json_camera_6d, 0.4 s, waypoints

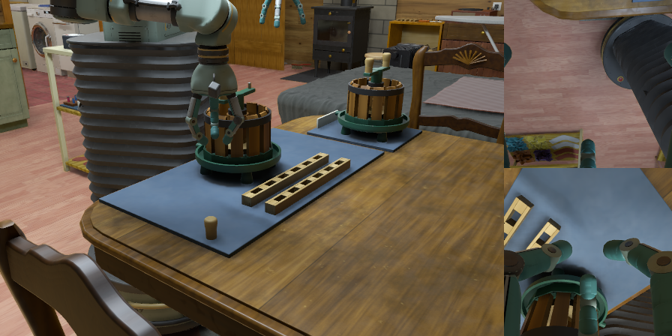R -76 -66 981, -1 93 37, -90 -16 39, 35, tips 0 -26 146, 22 13 147, -22 13 146. L 98 -497 1621, 1 93 37, -20 36 -91, 142, tips 0 82 147, 71 -41 147, -71 -41 147. Base. Camera 1186, -1 -93 -37
{"right": {"position": [-0.076, -0.066, 0.981], "rotation": [-0.425, 0.330, -0.843, -0.905, -0.161, 0.394], "gripper": 0.035, "thumb": [0.000, -0.026, 0.146], "index": [0.022, 0.013, 0.147], "middle": [-0.022, 0.013, 0.146]}, "left": {"position": [0.098, -0.497, 1.621], "rotation": [0.979, 0.068, -0.192, -0.204, 0.364, -0.909], "gripper": 0.142, "thumb": [0.000, 0.082, 0.147], "index": [0.071, -0.041, 0.147], "middle": [-0.071, -0.041, 0.147]}, "base": [0.000, 0.000, 0.000]}

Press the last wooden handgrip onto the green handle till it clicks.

{"right": {"position": [-0.081, 0.066, 0.912], "rotation": [-0.426, 0.338, -0.839, -0.905, -0.154, 0.397], "gripper": 0.035, "thumb": [0.000, -0.026, 0.146], "index": [0.022, 0.013, 0.147], "middle": [-0.022, 0.013, 0.146]}, "left": {"position": [0.098, -0.497, 1.621], "rotation": [0.979, 0.070, -0.192, -0.204, 0.365, -0.909], "gripper": 0.142, "thumb": [0.000, 0.082, 0.147], "index": [0.071, -0.041, 0.147], "middle": [-0.071, -0.041, 0.147]}, "base": [0.000, 0.000, 0.000]}
